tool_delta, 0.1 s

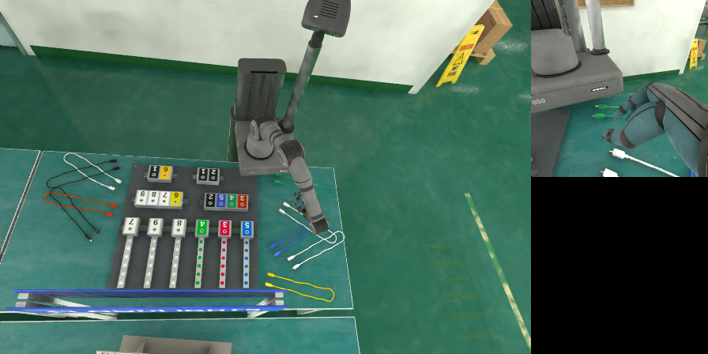R 313 1226 552, -64 68 36, 50 0 87, 11, tips 13 23 104, 13 56 105, 5 37 63. Base. Camera 1366, 13 88 46, 99 -15 0

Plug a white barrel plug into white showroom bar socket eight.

R501500500500500500501t500500500i500500500m500500500 B513517500
